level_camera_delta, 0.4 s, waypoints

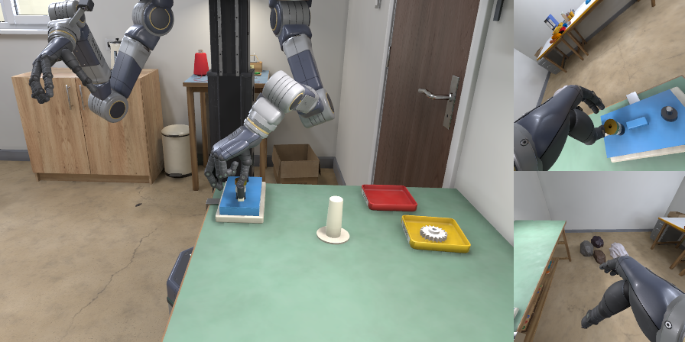R -420 180 902, 47 83 -31, -47 -7 -88, 96, tips 15 -12 123, 21 106 124, 4 106 125, -13 107 122, -28 104 102. L -58 371 825, 0 100 0, 99 0 14, 29, tips 8 -27 123, 24 -71 125, 6 -71 125, -10 -40 66, -21 -39 59. Base. Camera 459, 0 38 92, 100 -1 0

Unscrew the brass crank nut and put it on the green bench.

R500500501 L512500514500505500507t507507501i500500500r500500500l500500500 B500500500
